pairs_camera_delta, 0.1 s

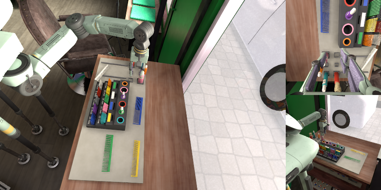R -37 -127 868, -17 57 80, -99 -12 -12, 41. Base. Camera 798, 16 -56 -81

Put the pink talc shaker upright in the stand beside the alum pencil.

position x=+29 y=-23 z=+33 rotation rx=+0.7 ry=+0.4 rz=-0.2 grip=+2 | base forward=+0 left=+0 turn_left=+0.0
